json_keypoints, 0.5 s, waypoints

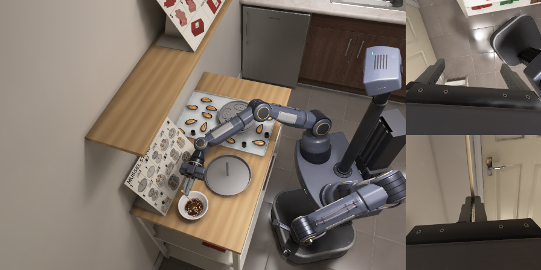R 759 64 260, 49 85 -21, -87 50 0, 5. L 377 344 181, 6 -6 -100, -70 -71 0, 110. Base. Camera 664 682 1503, -2 -59 -81, -98 16 -10
{"right": {"points": [700.5, -38.1, 285.2, 770.0, 57.3, 260.0, 748.1, 69.9, 260.1]}, "left": {"points": [369.5, 351.0, 300.1, 331.7, 297.2, 180.5, 422.8, 390.0, 180.7]}, "base": [0.0, 0.0, 0.000]}

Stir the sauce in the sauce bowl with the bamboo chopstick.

{"right": {"points": [701.6, -38.0, 251.8, 768.8, 58.6, 226.5, 751.5, 68.6, 226.6]}, "left": {"points": [369.5, 350.9, 300.1, 331.7, 297.3, 180.4, 422.8, 390.1, 180.7]}, "base": [-0.1, 0.1, 0.000]}
